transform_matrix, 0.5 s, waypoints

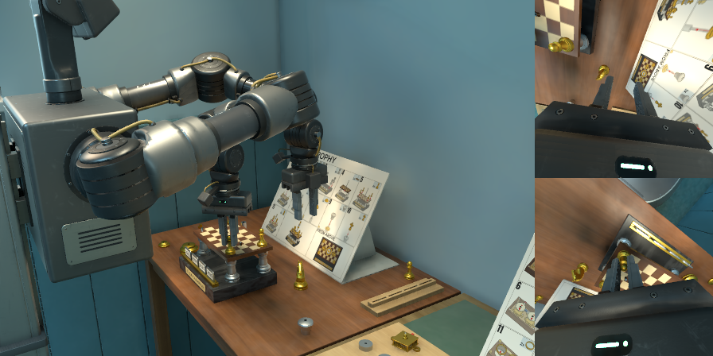R 385 61 143, 0 0 -100, -71 71 0, 13. L 591 40 172, 1 0 -100, 100 8 1, 37. Base. Camera -112 -1057 674, 46 84 -30, 87 -49 -4
right matrix: -0.707 -0.707 0.000 0.385 -0.707 0.707 -0.001 0.061 0.001 -0.001 -1.000 0.143; gripper: 0.013
left matrix: -0.075 0.997 0.006 0.591 0.997 0.075 0.002 0.040 0.002 0.006 -1.000 0.172; gripper: 0.037
base: 0.000 0.000 0.000

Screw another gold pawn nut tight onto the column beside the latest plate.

right matrix: 0.041 -0.999 -0.001 0.385 -0.999 -0.041 0.000 0.061 0.000 0.001 -1.000 0.142; gripper: 0.024
